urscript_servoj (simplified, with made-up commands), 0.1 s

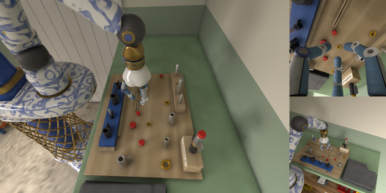R joints 39 22 29 107 -14 54 -4, 478 -115 984, 1 -1 -100, 100 0 1, 31, tips 0 -24 147, 20 12 146, -21 12 147. Torso joints 535. Base. Camera 532 -466 1402, -6 64 -76, 100 4 -4
servoj([0.6817, 0.3859, 0.5082, 1.8642, -0.2368, 0.9350, -0.0659])
rq_move(199)
set_thumb([0.000, -0.024, 0.147])
set_index([0.020, 0.012, 0.146])
set_middle([-0.021, 0.012, 0.147])
set_torso([0.535])
set_base([0.000, 0.000, 0.0000])

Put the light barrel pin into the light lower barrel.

servoj([0.5670, 0.5259, 0.4873, 1.6533, -0.2876, 1.0175, 0.0047])
rq_move(197)
set_middle([-0.021, 0.013, 0.147])
set_base([0.000, 0.000, 0.0001])
